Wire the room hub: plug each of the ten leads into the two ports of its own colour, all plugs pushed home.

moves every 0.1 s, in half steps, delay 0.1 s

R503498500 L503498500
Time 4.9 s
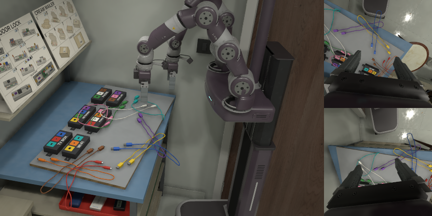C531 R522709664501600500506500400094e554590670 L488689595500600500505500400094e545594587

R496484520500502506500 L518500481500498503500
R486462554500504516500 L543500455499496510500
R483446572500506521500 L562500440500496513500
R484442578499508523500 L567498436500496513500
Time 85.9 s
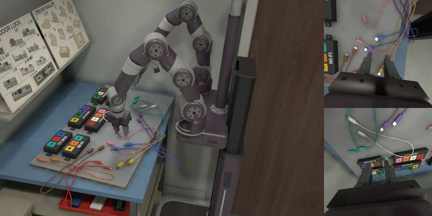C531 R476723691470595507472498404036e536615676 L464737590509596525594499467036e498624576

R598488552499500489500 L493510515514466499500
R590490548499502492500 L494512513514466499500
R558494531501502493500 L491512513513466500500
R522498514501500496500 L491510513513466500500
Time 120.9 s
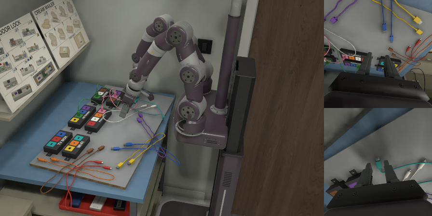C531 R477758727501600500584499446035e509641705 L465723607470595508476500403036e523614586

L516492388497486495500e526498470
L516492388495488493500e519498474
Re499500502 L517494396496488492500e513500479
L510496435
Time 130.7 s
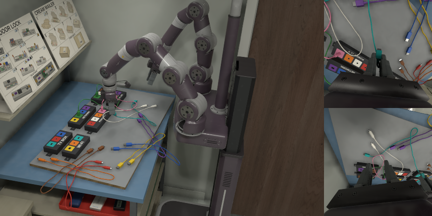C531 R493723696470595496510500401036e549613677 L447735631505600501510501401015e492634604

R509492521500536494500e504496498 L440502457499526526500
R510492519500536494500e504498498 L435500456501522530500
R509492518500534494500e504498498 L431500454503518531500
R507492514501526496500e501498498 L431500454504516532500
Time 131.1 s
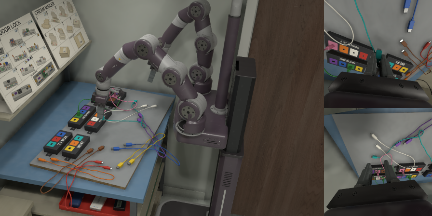C531 R495721700474597503484499401036e550612676 L433736622487599502490501401015e490634600

R505496507e500498500 L431500454506514534500
R503498500500504500500e499500502 L433504456508514533500
Re500500500 L434510457510514532500
L443516462506512526500
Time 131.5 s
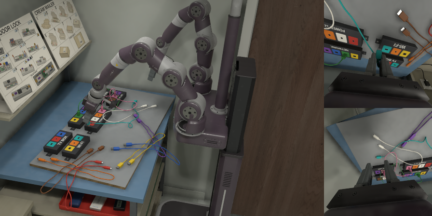C531 R496721702477597506472500404036e550612676 L418737612465593509477501403015e487635593

L467528474503506518500
L488526487502502510500
L497512495
hold
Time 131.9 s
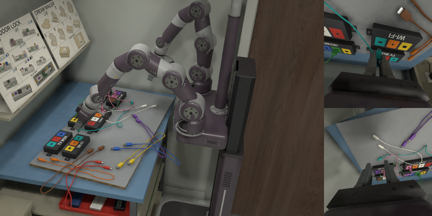C531 R495721702477597507472500404036e550612676 L409742606453587515471501404015e483641589

hold
L503500500
hold
hold
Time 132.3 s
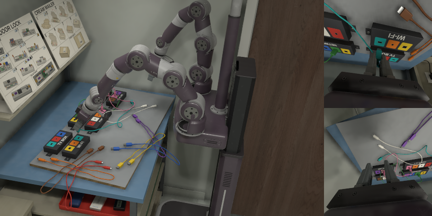C531 R496721702477597507472500404036e550612676 L409743606453587515471501404015e483641589

L503510500498500499490
L504524501
L503528500498502499500
L503526500498502499500
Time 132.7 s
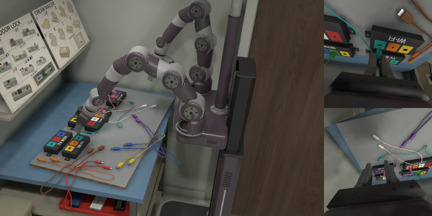C531 R496721702477597507472500404036e550612676 L409746607454588514471500404015e481643589

L503518500498500499500
L503512500
L503508500
L501508498
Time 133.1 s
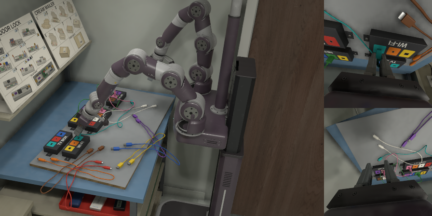C531 R496720702477597507472500404036e550612676 L409750607454588514470500405015e480646590

L500512500
L500514500
hold
hold
L498504499
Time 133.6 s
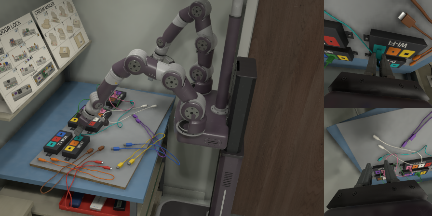C531 R496720702476597507472500404036e550612676 L409750607454588514470499405015e479647590

L498494499
R500498500 L498496499
L500502500
L503506500
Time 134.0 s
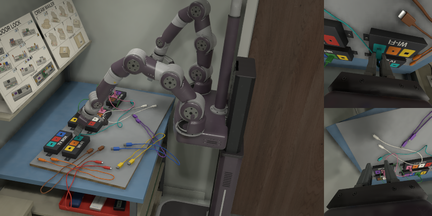C531 R495721702477597507472500404036e550612676 L409750606455588514470500405015e479646590

L503506500
L503508500501500498500
L503510500
L501510498
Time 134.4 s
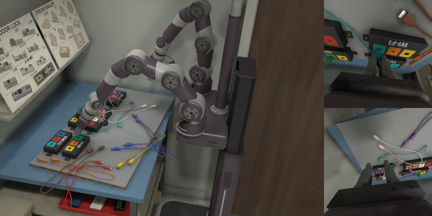C531 R496720702477597507472500404036e550612676 L409751607454588514470500405015e479647590

hold
hold
hold
L503514500
L504520498
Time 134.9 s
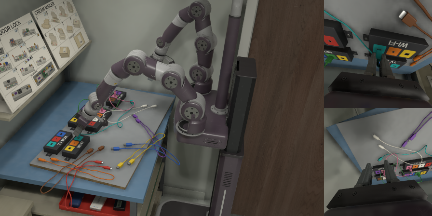C531 R496720702477597506472500404036e550612676 L408751607454588514470500405015e479648589

L507528498498500496500
L510536498498500493500
L513542498499500492500
L514538496499500492500
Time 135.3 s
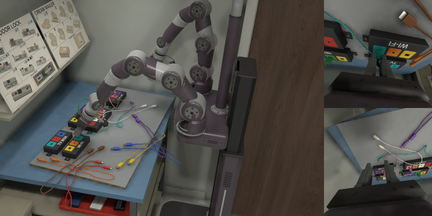C531 R496720702476597506472500404036e550612676 L409752607454588514470499405015e478649590

L514536496
L513534498
L510526498498502493500
L507518498500502494500
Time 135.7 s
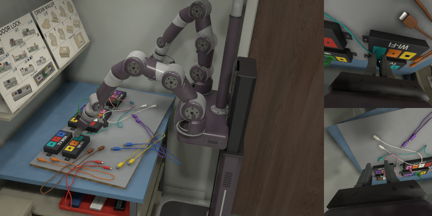C531 R496720702476597506472500404036e550612676 L409752607454588514470500404015e478649590

L507516498
hold
hold
R493504502500484497500 L506508500498500499510
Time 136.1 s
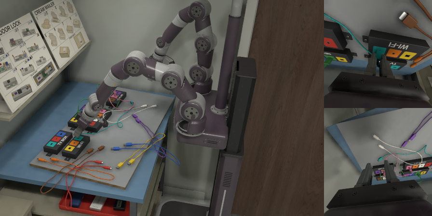C531 R496720702476597507472500404036e550612676 L409752607454588514470500405014e479649590

R486508501500468497500 L506498500500500500509
R485510503500464497500 L504480498
R487510502500464497500 L516466493
R489508504501464496500 L529440491
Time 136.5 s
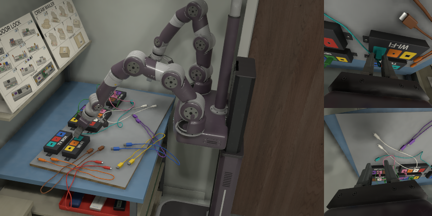C531 R493722703478597502490500400036e546613679 L409751607454588514470500405023e480648590

R489508504501464496500 L540420487
R487510502500464497500 L548416481498498499500
R486510504501466498500 L556424474498496496512
R488510505503466497500 L571444463499494492500
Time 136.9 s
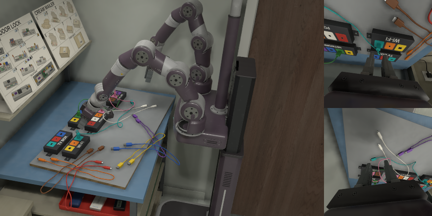C531 R490724704481598496518499402036e540615683 L417736604454588514470499404023e489634587

R486510504503464497500 L584462453496492489500
R487508502503464497500 L590476450496492486500
R488508505503464497500 L591482449498492487500
R488510505503466497500 L592484447498490487500
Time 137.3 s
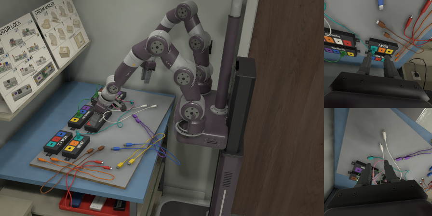C531 R487727705485599493544500410036e535617686 L434726595460591510475500403035e503622583

R486510504503466497500 L592486447496490486500
R486510504503464497500 L592486447497490485500e557472485
R486510504504464498500 L594486448497490485500e561476487
R488508505504464498500 L591486449496490486500
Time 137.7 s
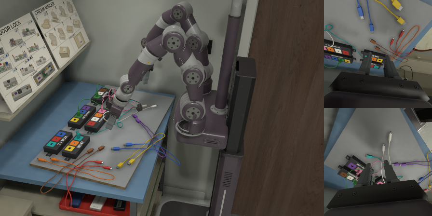C531 R483729706491599490567499426036e529620688 L454723584467594506482500402035e517616579

R488508505504466498500 L586486452498490487500
R488508505504466498500 L556490469499494492500
R488510505503464500500 L522498487
R485510505503464500500
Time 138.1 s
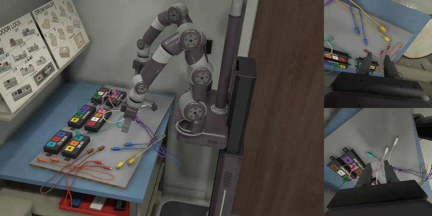C531 R480732707495599491585500447036e524622690 L470720575474597503489500401035e530612577

R484510507504466498500
R486510507504466498500
R488508505506464500500
R488508505504464501500
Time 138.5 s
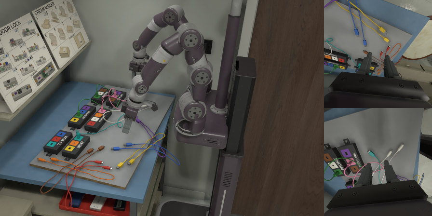C531 R476734709499600492596499472036e520625691 L470721575475597503489500401035e530612577

R486508507504464501500
R486508507504466501500 L503498500
R486510507504466501500
R486518507504464501500
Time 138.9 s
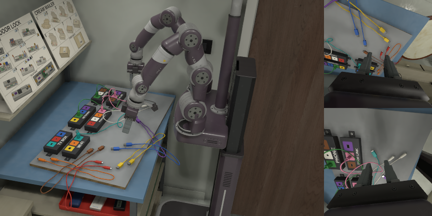C531 R473736710500600495600500499036e516628692 L470721575475597503489500401035e530612577

R485530505504466501500
R488556505504472501500
R490580505504478501500
R496578502502488501500
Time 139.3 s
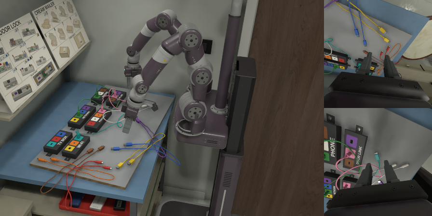C531 R470744712501600498597500525036e510633694 L470720575475597503489500401035e530612577

R500560500
R503532500
hold
hold
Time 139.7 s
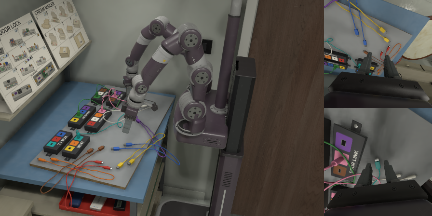C531 R469758712501600498595500530036e504642696 L470721575475597503489500401035e530612577

R501498498
hold
hold
R498512506502500501489
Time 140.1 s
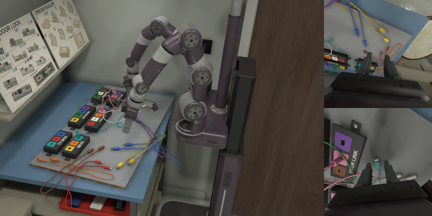C531 R469758712500600499595500530036e504642696 L470721575475597503489500401035e530612577

R495524509
R496530507503500500500
R496530507
R500522503
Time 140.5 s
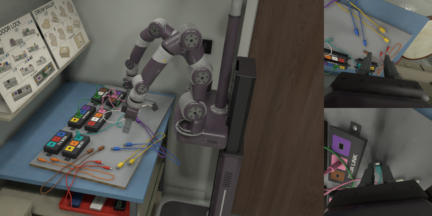C531 R468763713500600500595500530025e502646698 L470721575475597503489500401035e530612577

R502508501
R501502498
R501500498500500500475
hold
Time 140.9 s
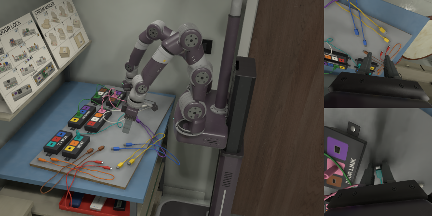C531 R468766714500600500595500530025e500648698 L470720575475597503489500401035e530612577

hold
hold
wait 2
R501486498499500502505
R501470498
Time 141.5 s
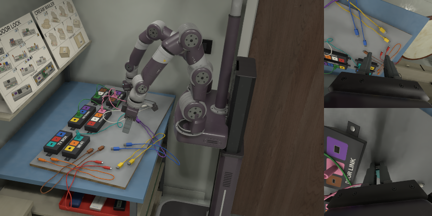C531 R468766714501600500595499530015e500648698 L470721575475597503489500401035e530612577

R503452500500500500500
R503436500
R504430498
R503430497
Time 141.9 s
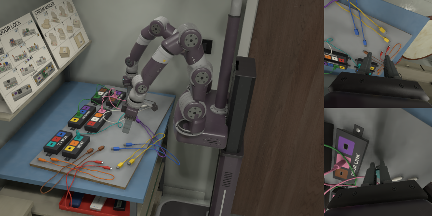C531 R468756714500600500595500530015e504641697 L470721575475597503489500401035e530612577

R501430498
R503434500
R503444500
R501456498
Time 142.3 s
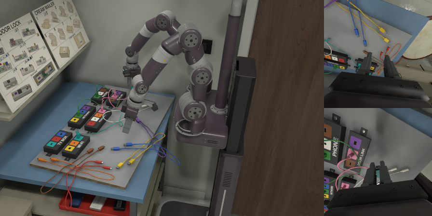C531 R468741714500600500595500530015e511633693 L470721575475597503489500401035e530612577

R501476498
hold
R502496501
hold
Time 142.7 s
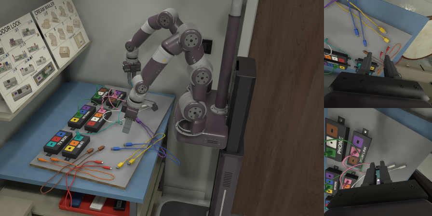C531 R468736714500600500595500530015e514630692 L470721575475597503489500401035e530612577

hold
hold
R506496481496504499500 L508500531499492486500
R511496459491510498500 L513500561498484472500
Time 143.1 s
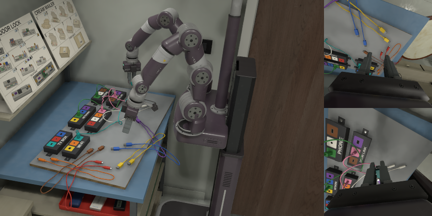C531 R468735713500600499596500529015e514630692 L471721575477597503490500401035e530612577

R516498440484514497500 L514500570497480469500
R519502425477518496500 L516500571500480469500
R522504416475522495500 L517500572503480469500
R523504414474522496500 L516500571503480469500
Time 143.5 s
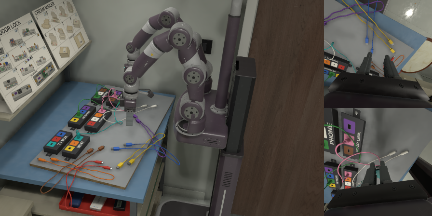C531 R471736699502599487598500518015e515628689 L473721591500600499504499400035e522613581

R520504415474520499500 L514498573505478470500
R520504415474520499500 L513498571506474474500
R520504415474522499500 L512498566507472477500
R520504415474522499500 L512498560508468481500
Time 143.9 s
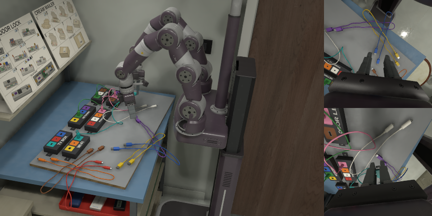C531 R475737681500595470600500501015e516627686 L476721606521598503522499403035e513617587

R519502416475520502500 L510498553507466485500
R517502418473520504500 L507498548506464490500
R517502428478518505500 L505498544506464492500
R514500441482516503500 L505498544505464494500
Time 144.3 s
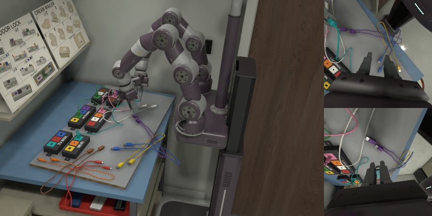C531 R479738663493588454599500485015e518627682 L477721618528595514546499411035e508619591

R509498465489510501500 L505498541505464494500
R505498488 L505498541507464495500
R503500497 L503498542507462495500
L502498541507462495500
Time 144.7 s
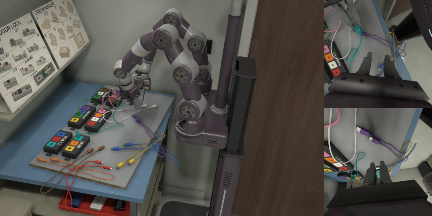C531 R481738657489585449598500479015e519627680 L478721627527593525569499427035e508619592

L502498541505464497500
L503496539505464497500
L503496539508464496500
L502498541507464498500
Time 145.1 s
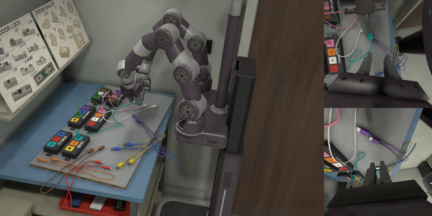C531 R481738657489585449598500479015e518627680 L478720636522591535586499450035e509619594

L502502541507464498500
L502508541507466498500
L503520539506474500500
L506528534504482501500
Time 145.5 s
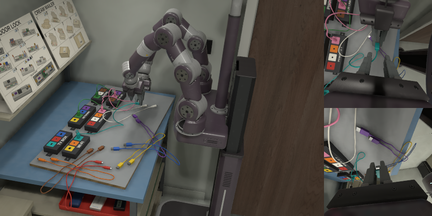C531 R481738657489585449598500479015e518627680 L478722646513589544596499474035e511619596

L503520518
hold
L503500500
hold
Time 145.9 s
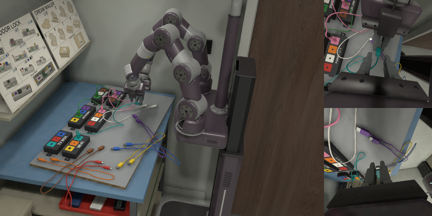C531 R480738657489585449598500479015e518627680 L478726649510588546598500479035e509621599

hold
hold
R501498498499500502490 L503512503499500502491
L503526505497500503500
L504530511497500503500
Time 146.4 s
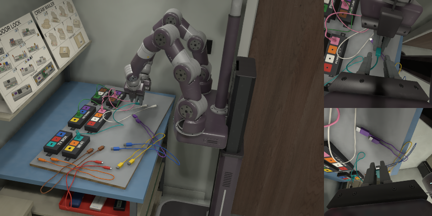C531 R481738657489585448598500479015e518627680 L479727650510589546598500479030e509622599

L504528511
L505520507
L503508503
L503502500
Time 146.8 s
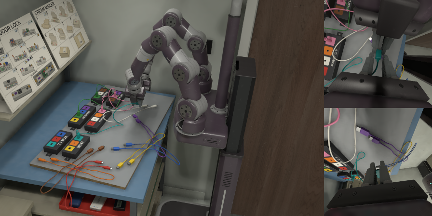C531 R480738657489585448598500479015e518627680 L479733652509589544598501479026e506625603

hold
hold
L500498500500500500473
hold
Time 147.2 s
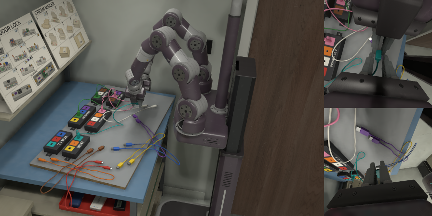C531 R481738657489585448598500479015e518627680 L479734652509589544598501479026e506625603

hold
hold
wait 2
R503498500500500500514 L501498498500500500505
hold
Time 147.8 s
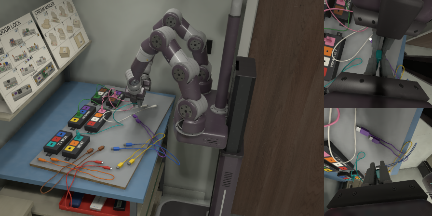C531 R480738657489585448598500479015e518627680 L479734652509589544598501479014e506625603

hold
hold
R502492507
R506482521
